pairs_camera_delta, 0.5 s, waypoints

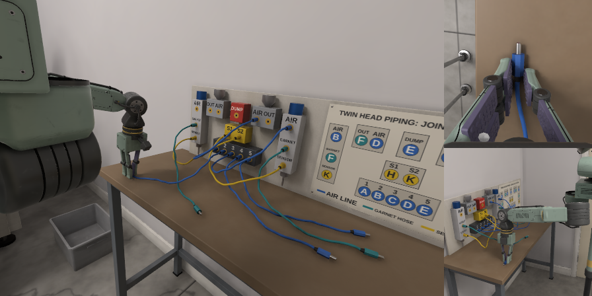R -329 84 766, -19 92 35, 54 -20 82, 14. Base. Camera 353, 8 -95 -29

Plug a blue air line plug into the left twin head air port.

position x=+28 y=-83 z=-3 rotation rx=-1.0 ry=+14.7 rz=+4.3 grip=-13 | base forward=+0 left=+0 turn_left=+0.0
